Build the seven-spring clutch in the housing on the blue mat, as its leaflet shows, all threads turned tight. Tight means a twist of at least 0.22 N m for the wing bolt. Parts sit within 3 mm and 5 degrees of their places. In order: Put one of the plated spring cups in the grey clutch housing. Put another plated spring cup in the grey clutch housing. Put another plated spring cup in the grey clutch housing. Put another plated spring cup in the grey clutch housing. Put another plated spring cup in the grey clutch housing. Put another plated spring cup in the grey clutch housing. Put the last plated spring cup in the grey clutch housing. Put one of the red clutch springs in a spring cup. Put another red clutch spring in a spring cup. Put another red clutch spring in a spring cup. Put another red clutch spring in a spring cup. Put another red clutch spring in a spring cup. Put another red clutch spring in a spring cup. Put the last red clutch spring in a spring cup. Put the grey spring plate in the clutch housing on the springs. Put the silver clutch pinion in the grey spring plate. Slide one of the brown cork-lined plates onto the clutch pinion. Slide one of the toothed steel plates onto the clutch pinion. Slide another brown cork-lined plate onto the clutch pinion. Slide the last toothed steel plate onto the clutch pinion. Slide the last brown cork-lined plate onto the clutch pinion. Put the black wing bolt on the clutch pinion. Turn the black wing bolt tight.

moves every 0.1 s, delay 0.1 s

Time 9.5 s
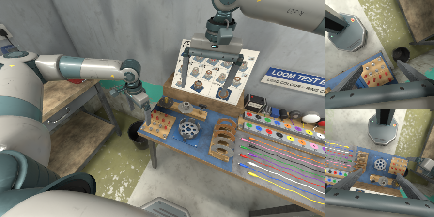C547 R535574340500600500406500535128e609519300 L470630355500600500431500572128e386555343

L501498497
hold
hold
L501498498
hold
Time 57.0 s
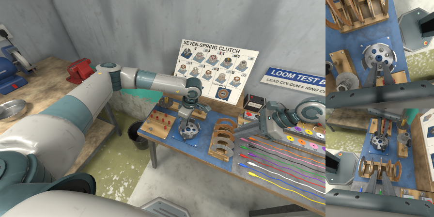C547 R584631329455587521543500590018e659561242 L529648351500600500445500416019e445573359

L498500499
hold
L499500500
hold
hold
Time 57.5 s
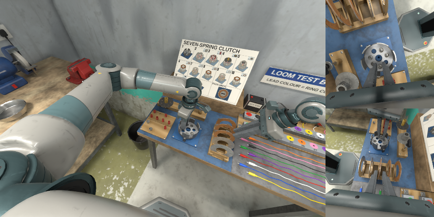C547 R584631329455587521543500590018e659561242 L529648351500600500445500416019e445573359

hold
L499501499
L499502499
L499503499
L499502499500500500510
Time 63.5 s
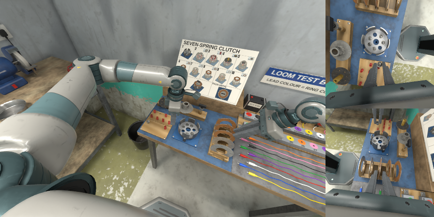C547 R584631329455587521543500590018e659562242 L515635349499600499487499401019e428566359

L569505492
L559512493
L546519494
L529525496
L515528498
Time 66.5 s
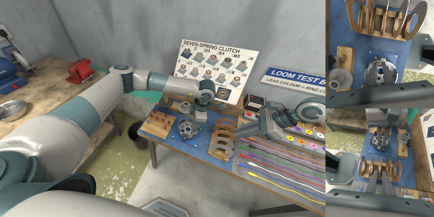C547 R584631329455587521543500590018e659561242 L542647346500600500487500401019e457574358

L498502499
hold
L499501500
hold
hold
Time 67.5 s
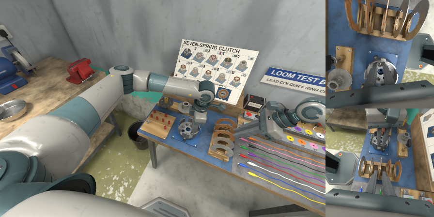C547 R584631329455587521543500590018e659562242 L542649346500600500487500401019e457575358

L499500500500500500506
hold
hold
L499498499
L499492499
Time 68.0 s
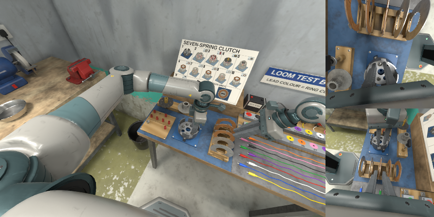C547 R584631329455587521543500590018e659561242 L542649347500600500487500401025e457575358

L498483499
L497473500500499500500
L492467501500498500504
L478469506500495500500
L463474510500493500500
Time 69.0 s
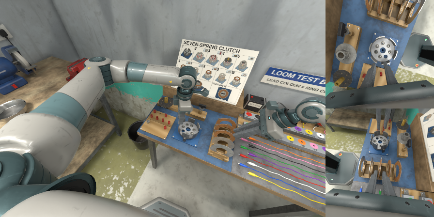C547 R584631329455587521543500590018e659561242 L520636353500600500502500400029e438567360

L424499521500487500500
L425501521500487500500
L427503521500487501500
L435509518500488501500
L444516516500489501500
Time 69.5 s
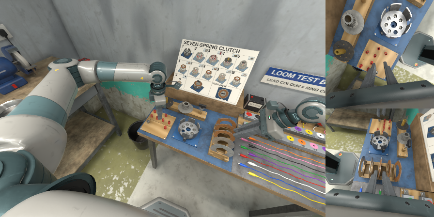C547 R584631329455587521543500590018e659561242 L492637362501600500519500402029e409566354

L458527511500490500500
L470535508500492500500
L482536504500494500500e489514492
L491532502
L496521500
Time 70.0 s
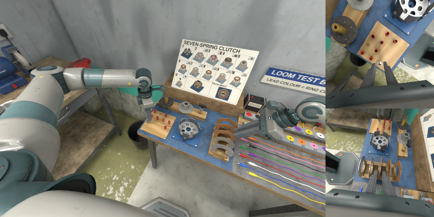C547 R585631329455587521543500590018e659561242 L479647366500600500530500405029e396570348

hold
hold
hold
hold
L500503499
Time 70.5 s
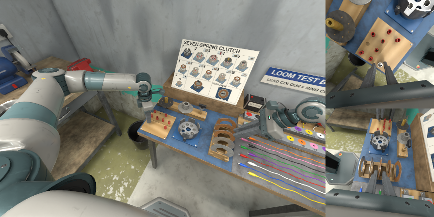C547 R585631329455587521543500590018e659561242 L478652366500600500531500405029e395571347

L500507499
L501511498
L501511498
L501508498
L500504499
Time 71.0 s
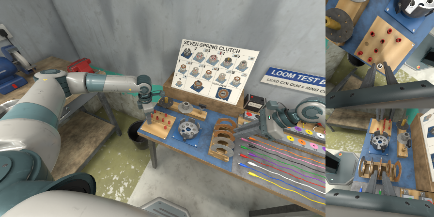C547 R585631329455587521543500590018e659561242 L478655366500600500531500405029e396573347

hold
L500500499500500500481
hold
hold
hold
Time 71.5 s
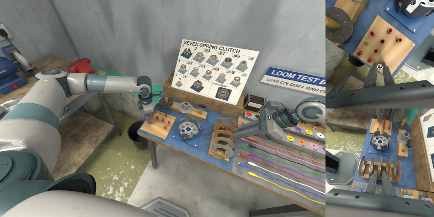C547 R585631329455587521543500590018e659561242 L478656366500600500531500405019e396574347

L500498499
L500493499
L500485499
L501472499
L503462498
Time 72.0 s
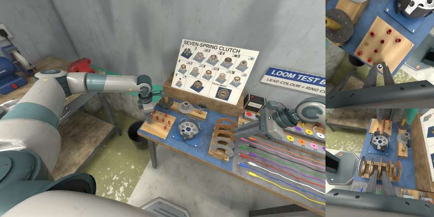C547 R585631329455587521543500590018e659561242 L478653366500600500531500405019e396573347

L508457496
L514458493
L523464489
L531470486e529487515
L541479482
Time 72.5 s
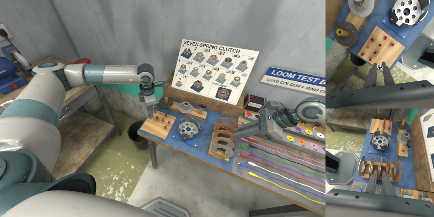C547 R585631329455587521543500590018e659561242 L483639364500600500531500405019e398567349

L549486479
L557492476
L562496474
L565498473
L566500472
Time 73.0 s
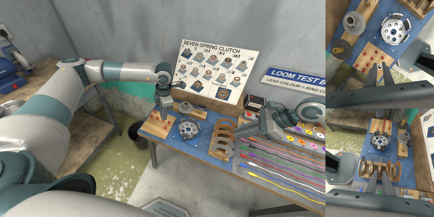C547 R585631329455587521543500590018e659562242 L503635356500600500531500405019e415566356

L563504473
L558509475e563509505
L545517480e548510502
L532523485e535514499
L518525491
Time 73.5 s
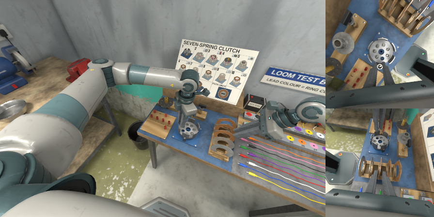C547 R584631329455587521543500590018e659561242 L525638347499600500531500405019e439569359

L508525495
L502519498
L500513499
L499507499
hold
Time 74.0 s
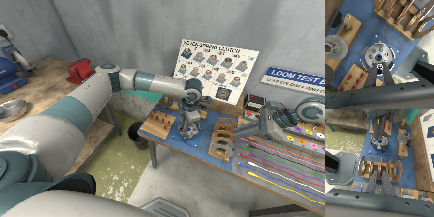C547 R584631329455587521543500590018e659561242 L528646345500600500531500405019e444574359

hold
hold
hold
hold
hold
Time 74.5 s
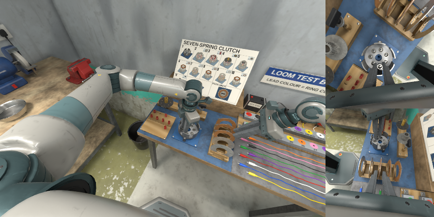C547 R584631329455587521543500590018e659561242 L528646345500600500531500405019e444575358

L498499500
hold
hold
hold
L499500500
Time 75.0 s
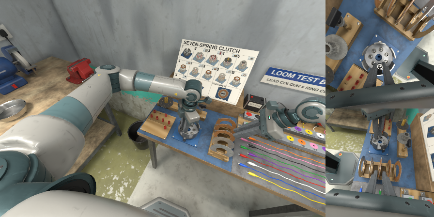C547 R584631329455587521543500590018e659561242 L528646345500600500531500405019e444575358

L499501500
L499503500
L499504499
L499504499
hold
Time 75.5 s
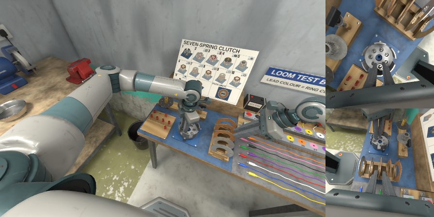C547 R584631329455587521543500590018e659561242 L528647345500600500531500405019e444575358

hold
hold
hold
L498501499
L498502499
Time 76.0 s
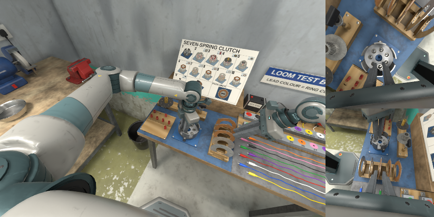C547 R584631329455587521543500590018e659561242 L528648345500600500531500405019e444576358

hold
L499501500500500500510
L499500500500500500506
hold
L499500499
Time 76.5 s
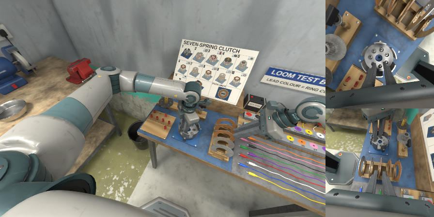C547 R584631329455587521543500590018e659561242 L528649345500600500531500405025e444576358

L499498499
L499493499
L499486499
L499477500
L497471501
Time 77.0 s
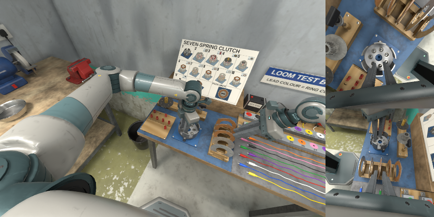C547 R584631329455587521543500590018e659561242 L528647345500600500531500405025e444575358

L493470505
L487473511
L477480521
L469487528
L464494533
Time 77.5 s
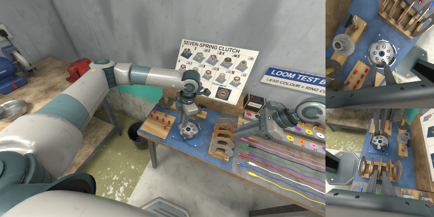C547 R584631329455587521543500590018e659561242 L524637349500600500531500405025e441569359

L464500533
L467507530
L472513525
L479520518
L486525512
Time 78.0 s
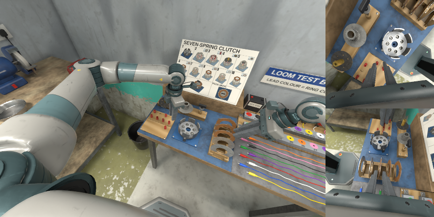C547 R584631329455587521543500590018e659561242 L512639361500600499531499405025e428568358

L492527507
L496524503
L497517500
hold
L499503499
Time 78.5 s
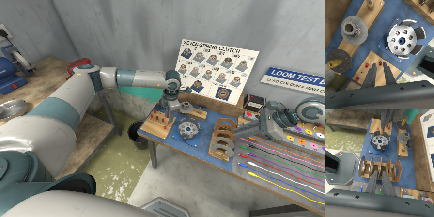C547 R584631329455587521543500590018e659561242 L509648363500600499531500405025e425573357

hold
hold
hold
L500503499
L501507498
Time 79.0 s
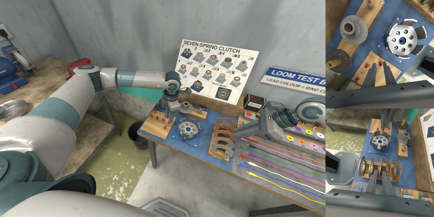C547 R584631329455587521543500590018e659561242 L509648363500600500531500405025e425574357

L501511498
L501512498
L501509498
hold
hold
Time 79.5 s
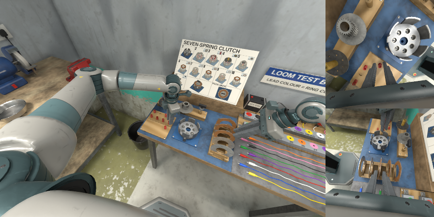C547 R584631329455587521543500590018e659561242 L510652363500600500531500405025e425576356

L499500499500500500484
L499499499
hold
hold
L499498499
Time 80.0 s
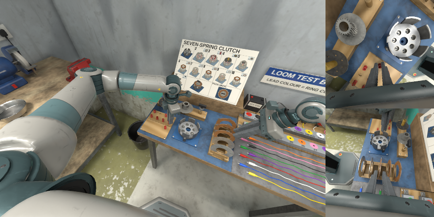C547 R584631329455587521543500590018e659561242 L510653363500600500531500405012e426576356

L499492499501500500496e501493502
L499484499
L500472499
L501462498
L503457496
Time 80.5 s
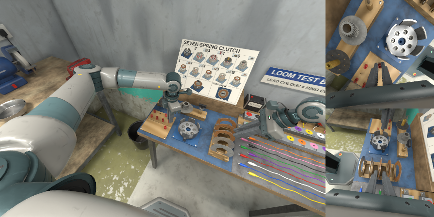C547 R584631329455587521543500590018e659561242 L510648363500600500531500405012e425573357

L507457492
L512464487
L518471481
L524480475
L529487470
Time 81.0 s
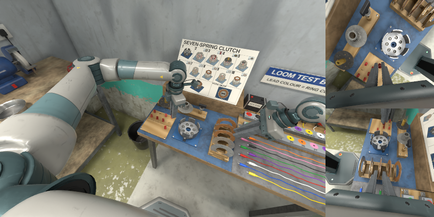C547 R584631329455587521543500590018e659561242 L514634359500600500531501405012e428566359

L532497467
L533504467
L527513472
L520520478
L512524486
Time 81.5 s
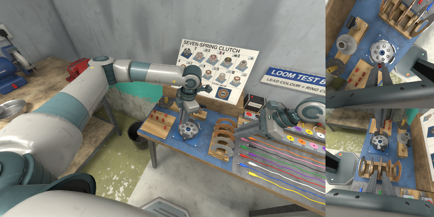C547 R584631329455587521543500590018e659561242 L526634348499600500531501405012e441567360

L505525492499500499500
L501521497
L499516499
hold
hold
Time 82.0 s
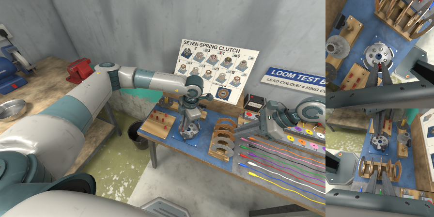C547 R584631329455587521543500590018e659561242 L528642345500600499531500405012e444572359

hold
hold
hold
L499500499
L500501499
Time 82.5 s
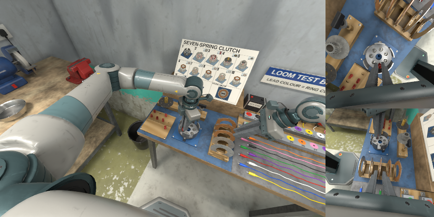C547 R584631329455587521543500590018e659561242 L528643345500600500531500405012e444573359

L500502499
L500504500
L499505500
L499507500
L499506499
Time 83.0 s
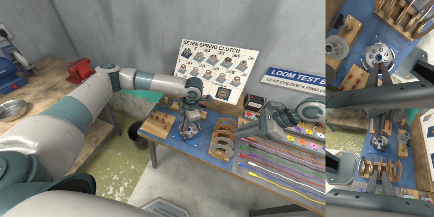C547 R584631329455587521543500590018e659561242 L528644345500600500531500405012e444574359

L499504499
hold
hold
hold
L499500499501500500510
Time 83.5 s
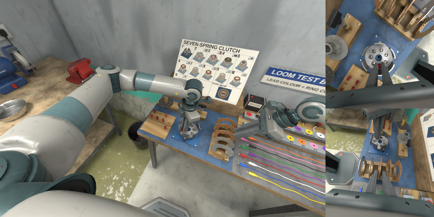C547 R584631329455587521543500590018e659561242 L528646345500600500531500405012e444575358

L499499499501500500507
hold
L499499500
L499497500
L499492500e502494501
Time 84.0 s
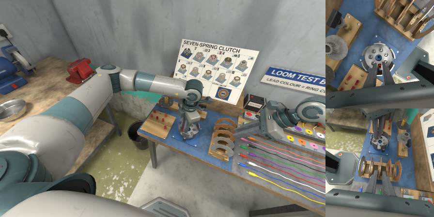C547 R584631329455587521543500590018e659561242 L528646345500600500531500405019e445575358

L498485500e500489502
L496479500500502500500
L491476501499505500504
L483478504499509500500
L473481508500512500500
